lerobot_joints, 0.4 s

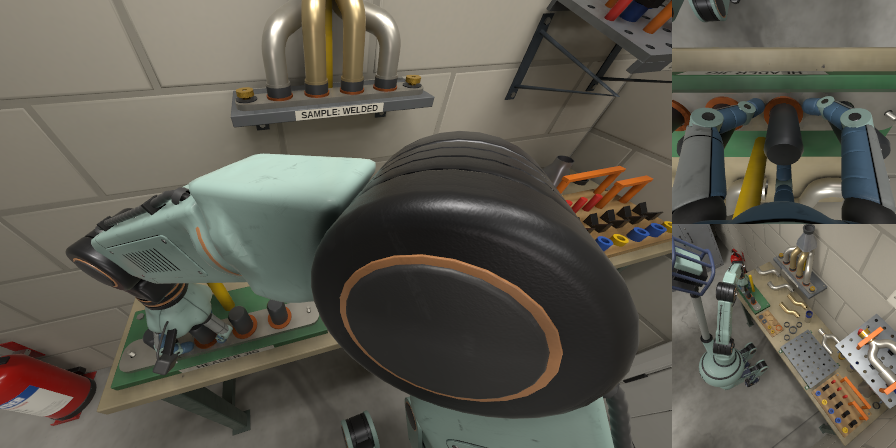R joints -52 18 92 -12 62 -4, 342 386 804, 0 0 -100, 49 87 0, 50, tips 0 -34 146, 28 16 146, -28 16 147. Torso joints 36. Base. Head -14 45. Camera 98 190 1281, 69 -18 -70, -25 -97 0
{"j1.pos": -51.8, "j2.pos": 18.3, "j3.pos": 91.7, "j4.pos": -12.4, "j5.pos": 61.7, "j6.pos": -3.7, "grip.pos": 35, "thumb_x.pos": 0.0, "thumb_y.pos": -33.6, "thumb_z.pos": 146.0, "index_x.pos": 28.5, "index_y.pos": 16.0, "index_z.pos": 146.0, "middle_x.pos": -28.2, "middle_y.pos": 16.2, "middle_z.pos": 146.7, "t1.pos": 35.9, "forward.pos": 0.0, "left.pos": 0.0, "turn_left.pos": 0.0, "pan.pos": -14.4, "tilt.pos": 44.6}

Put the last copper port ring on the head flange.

{"j1.pos": -52.0, "j2.pos": 17.5, "j3.pos": 90.7, "j4.pos": -12.3, "j5.pos": 63.4, "j6.pos": -3.9, "grip.pos": 38, "thumb_x.pos": 0.0, "thumb_y.pos": -34.0, "thumb_z.pos": 147.1, "index_x.pos": 30.5, "index_y.pos": 18.0, "index_z.pos": 147.0, "middle_x.pos": -30.2, "middle_y.pos": 17.2, "middle_z.pos": 146.7, "t1.pos": 35.9, "forward.pos": 0.0, "left.pos": 0.0, "turn_left.pos": 0.0, "pan.pos": -14.4, "tilt.pos": 44.6}
